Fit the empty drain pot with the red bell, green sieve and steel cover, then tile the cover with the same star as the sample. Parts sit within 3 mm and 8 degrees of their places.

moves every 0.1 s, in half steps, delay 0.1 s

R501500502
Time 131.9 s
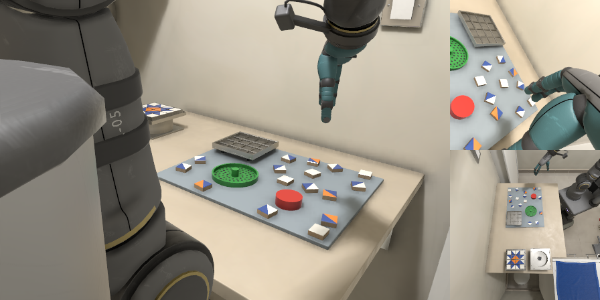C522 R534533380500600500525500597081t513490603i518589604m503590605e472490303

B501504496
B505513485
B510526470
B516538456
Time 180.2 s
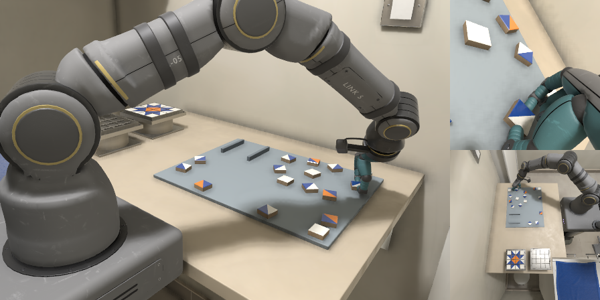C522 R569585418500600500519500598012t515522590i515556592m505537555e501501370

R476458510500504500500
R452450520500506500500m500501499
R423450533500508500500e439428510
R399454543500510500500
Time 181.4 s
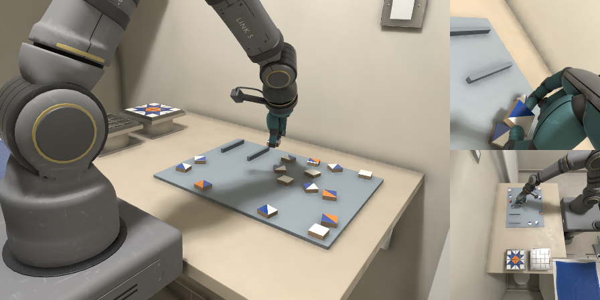C522 R523569437500600500535500594013t514522590i515556592m505538553e472475371

R371488548501512502500
R371488550501512502500
R372490547501512502500
R374492547500512500500
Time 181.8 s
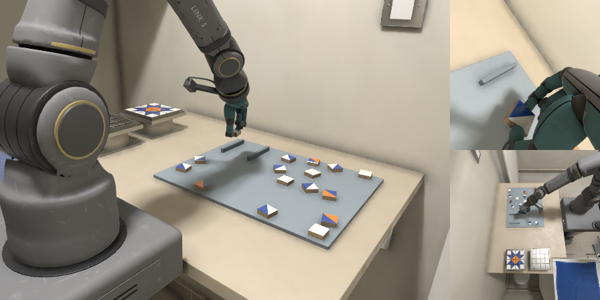C522 R501567446500600500541500591013t514522590i515556592m505538553e460471370

R374492547500512500500e413500515
R372492547500514500500e407506517
R370492546500514500500
R368492547500514500500
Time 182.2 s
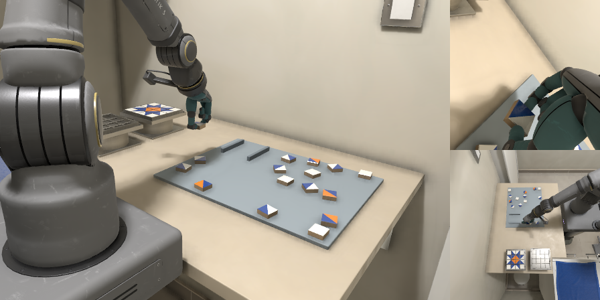C522 R480566454500600499548501588013t514522590i515556592m505538553e446471373

R367494545502514499500
R365494546502512499500
R365498546502512499500
R366502543501512502500
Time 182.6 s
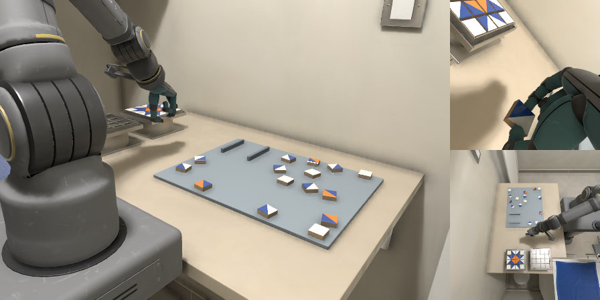C522 R458565462500600500555500584013t514522590i515556592m505538553e428474375

R377506539501512502500
R390508533501510502500
R416510527501508502500
R441512519500506500500
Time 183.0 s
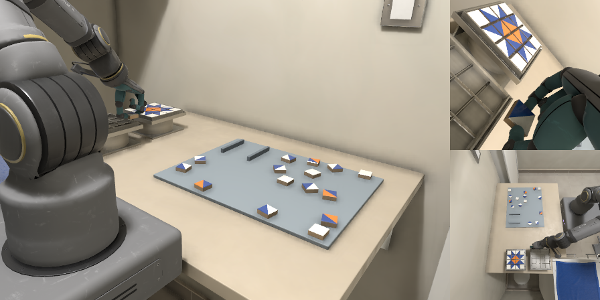C522 R437566469500600500560500580013t514522590i515556592m505538553e414482377

R465510510
R484506504
hold
hold
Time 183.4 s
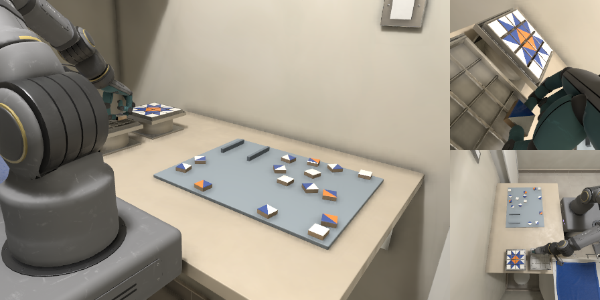C522 R431567471500600500562500578013t514522590i515556592m505538553e409486378

hold
hold
hold
R504498500
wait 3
R502504499
R503508497
R503516497
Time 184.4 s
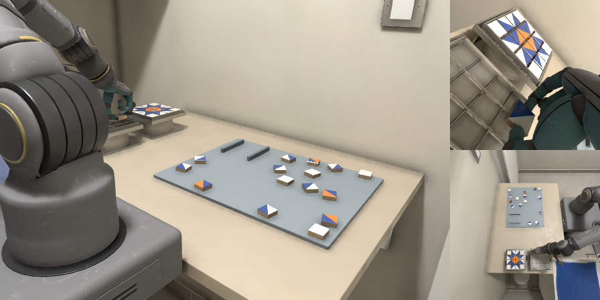C522 R431568471500600500562500579013t514522590i515556592m505538553e409486378

R503518497
R504518498
R502516499
R502514499
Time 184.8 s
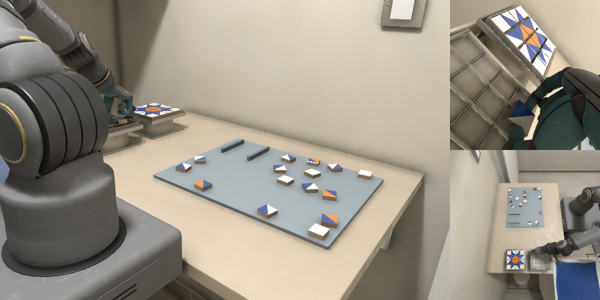C522 R431571470500600500562500578013t514522590i515556592m505538553e409487379

R502510499t500503499i501494498
Rt500501499i500498499
Rt500499500i500501500
Rt500498500
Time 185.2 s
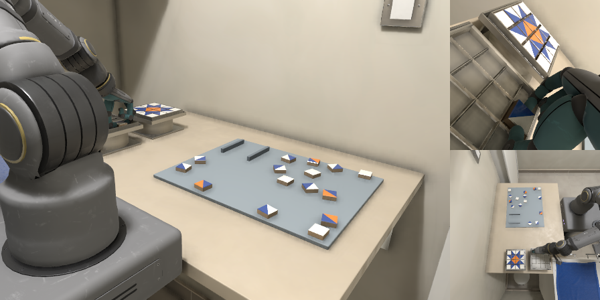C522 R431572470500600500562500578013t515522591i515556592m505538553e408488380

Rt500497500i500502500
Rt500497500i500503500
Rt499496500i499504500
Rt499498500i499504500m500499503
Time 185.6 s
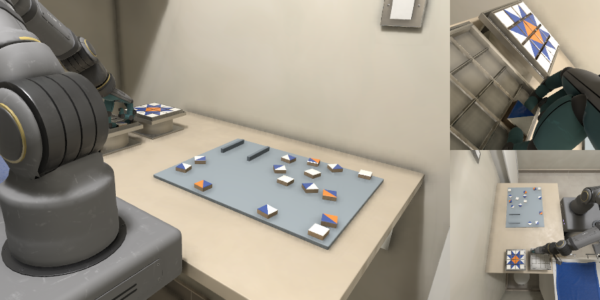C522 R431572470500600500562500578017t514519590i515558592m505538553e408488380

Rm500499506
Rm500499506
Rm500500505
Rm500500504
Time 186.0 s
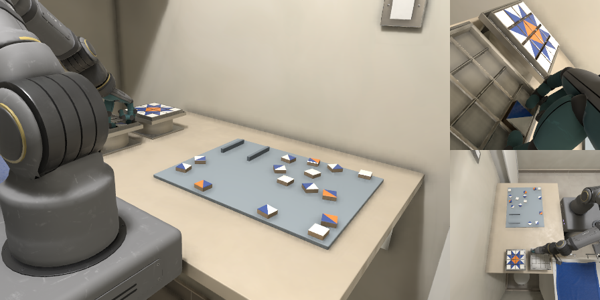C522 R431572470500600500562500578020t514517591i514562592m505536559e408488380

hold
hold
R503488501m500500501
R508476499500502500500t500499500i500501499
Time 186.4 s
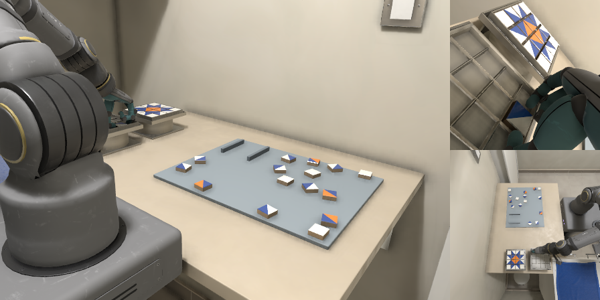C522 R431572470500600500562500578020t514517591i514562592m505536562e408488380

R530472494501512502500
R555474487500522500500
R581482481500532500500
R598486474500540500500
